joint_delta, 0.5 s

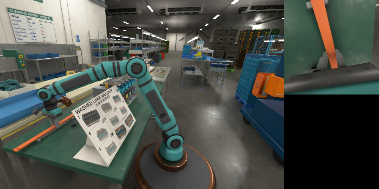R joints -83 23 88 0 69 113, 165 799 27, 0 0 -100, 50 86 0, 25. Base. Camera -708 437 531, 91 -23 -34, -24 -97 2

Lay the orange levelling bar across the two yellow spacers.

R519455461497580477490 B500500500
